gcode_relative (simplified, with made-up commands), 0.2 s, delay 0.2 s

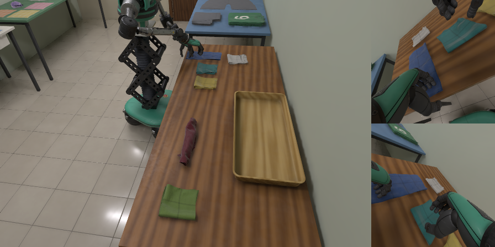R 423 -221 893, 12 7 -99, 85 51 14, 33, tips 15 22 124, 21 70 125, 4 71 125, -12 72 122, -28 73 110. L 331 -66 798, -10 -1 -99, -99 -10 10, 40, tips 15 -19 124, 21 -74 126, 4 -75 125, -13 -74 121, -28 -76 109. Base. Camera 607 -1836 1680, -13 74 -66, 99 14 -3

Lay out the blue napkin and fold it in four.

T1 G91 G1 X-4.0 Y3.0 Z-2.4 A0.2 B-0.1 C0.6 S33.2
T2 G91 G1 X-0.1 Y-0.2 Z6.8 A0.0 B0.0 C0.0 S40.8
T2 M100 (index) -0.5 1.5 0.1
